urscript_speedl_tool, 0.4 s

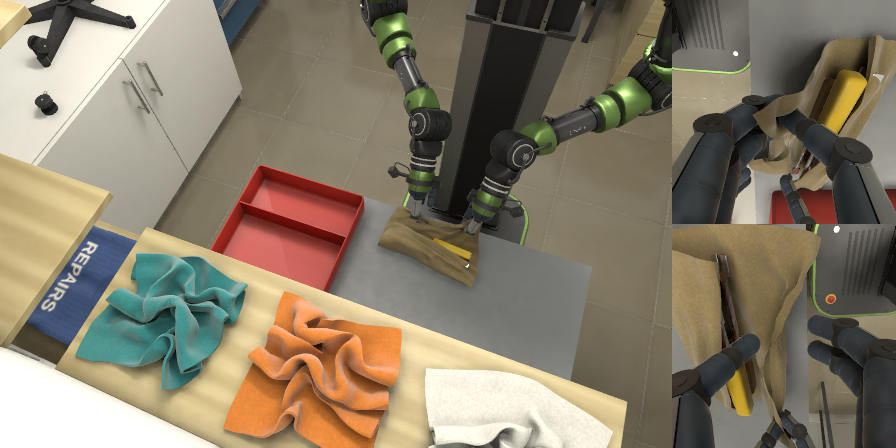R 134 1122 648, 8 99 -13, 39 9 92, 38, tips 0 -28 145, 12 27 147, -12 27 147. L 242 1112 590, -19 98 0, -37 -7 -93, 0, tips 0 5 147, 12 -5 147, -12 -4 148. Base. Camera 1183, -7 88 48, 100 8 0

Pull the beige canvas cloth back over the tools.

speedl(in_tool([-0.017, -0.023, 0.025, 0.26, -0.02, -0.01]), a=5) # right
rq_move(194) # right
set_thumb([0.000, 0.004, 0.000]) # right
set_index([0.000, -0.004, 0.000]) # right
set_middle([0.000, -0.004, 0.000]) # right
speedl(in_tool([0.000, 0.000, 0.000, 0.00, 0.00, 0.00]), a=5) # left
rq_move(255) # left
set_thumb([0.000, 0.000, 0.000]) # left
set_index([0.000, 0.000, 0.000]) # left
set_middle([0.000, 0.000, 0.000]) # left
set_base([0.000, 0.000, 0.000])
